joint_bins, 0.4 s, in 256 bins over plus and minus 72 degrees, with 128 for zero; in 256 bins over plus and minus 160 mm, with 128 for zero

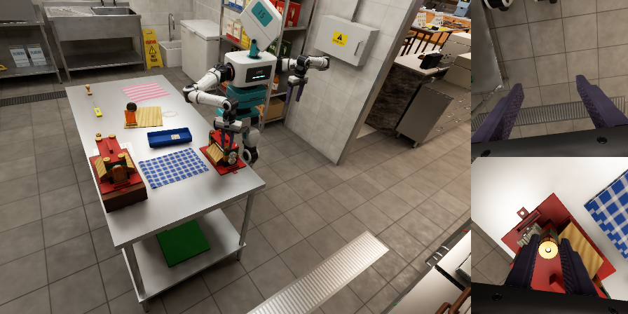R joints 79 63 -66 83 -97 103 67, 490 -436 156, 0 1 -100, -75 -66 0, 32. L joints 107 36 -81 112 111 -102 80, 372 126 266, 0 0 -100, -1 100 0, 80. Torso joints 397. Base. Camera 1409 -1069 1005, -61 47 -63, 54 84 10

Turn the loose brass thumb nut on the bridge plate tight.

128 126 128 131 128 128 128 63 128 129 128 128 128 128 128 160 128 128 128 128
